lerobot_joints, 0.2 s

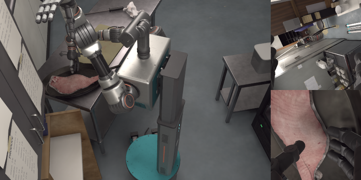R joints 61 22 -57 43 -93 86 -96, 665 -154 872, -15 47 -87, 27 -82 -50, 40, tips 0 -28 145, 23 26 147, 0 30 146, -23 27 146. L joints 146 -14 39 39 -144 -110 -10, 177 409 1787, -26 83 -50, -15 -55 -82, 126, tips 0 76 145, 23 -74 147, 0 -74 147, -23 -74 147. Torso joints 735. Base. Camera -362 1022 2362, 27 -59 -76, -93 -37 -5
{"right_j1.pos": 61.0, "right_j2.pos": 22.3, "right_j3.pos": -57.4, "right_j4.pos": 43.1, "right_j5.pos": -92.8, "right_j6.pos": 85.9, "right_j7.pos": -96.1, "right_grip.pos": 31, "right_thumb_x.pos": 0.0, "right_thumb_y.pos": -27.5, "right_thumb_z.pos": 145.3, "right_index_x.pos": 23.0, "right_index_y.pos": 26.2, "right_index_z.pos": 146.6, "right_middle_x.pos": 0.0, "right_middle_y.pos": 29.8, "right_middle_z.pos": 145.6, "right_ring_x.pos": -23.0, "right_ring_y.pos": 26.7, "right_ring_z.pos": 146.4, "left_j1.pos": 146.0, "left_j2.pos": -14.3, "left_j3.pos": 38.7, "left_j4.pos": 39.1, "left_j5.pos": -143.7, "left_j6.pos": -110.4, "left_j7.pos": -10.4, "left_grip.pos": 100, "left_thumb_x.pos": 0.0, "left_thumb_y.pos": 75.7, "left_thumb_z.pos": 144.9, "left_index_x.pos": 23.0, "left_index_y.pos": -74.1, "left_index_z.pos": 146.5, "left_middle_x.pos": 0.0, "left_middle_y.pos": -74.1, "left_middle_z.pos": 146.5, "left_ring_x.pos": -23.0, "left_ring_y.pos": -74.1, "left_ring_z.pos": 146.5, "t1.pos": 735.5, "forward.pos": 0.0, "left.pos": 0.0, "turn_left.pos": 0.0}

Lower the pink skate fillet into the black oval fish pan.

{"right_j1.pos": 62.8, "right_j2.pos": 23.6, "right_j3.pos": -57.9, "right_j4.pos": 45.5, "right_j5.pos": -93.2, "right_j6.pos": 87.7, "right_j7.pos": -93.8, "right_grip.pos": 33, "right_thumb_x.pos": 0.0, "right_thumb_y.pos": -31.0, "right_thumb_z.pos": 144.9, "right_index_x.pos": 23.0, "right_index_y.pos": 28.4, "right_index_z.pos": 146.5, "right_middle_x.pos": 0.0, "right_middle_y.pos": 28.7, "right_middle_z.pos": 146.5, "right_ring_x.pos": -23.0, "right_ring_y.pos": 29.6, "right_ring_z.pos": 146.3, "left_j1.pos": 146.0, "left_j2.pos": -14.3, "left_j3.pos": 38.7, "left_j4.pos": 39.1, "left_j5.pos": -143.7, "left_j6.pos": -110.4, "left_j7.pos": -10.4, "left_grip.pos": 100, "left_thumb_x.pos": 0.0, "left_thumb_y.pos": 75.7, "left_thumb_z.pos": 144.9, "left_index_x.pos": 23.0, "left_index_y.pos": -74.1, "left_index_z.pos": 146.5, "left_middle_x.pos": 0.0, "left_middle_y.pos": -74.1, "left_middle_z.pos": 146.5, "left_ring_x.pos": -23.0, "left_ring_y.pos": -74.1, "left_ring_z.pos": 146.5, "t1.pos": 735.5, "forward.pos": 0.0, "left.pos": 0.1, "turn_left.pos": 0.0}
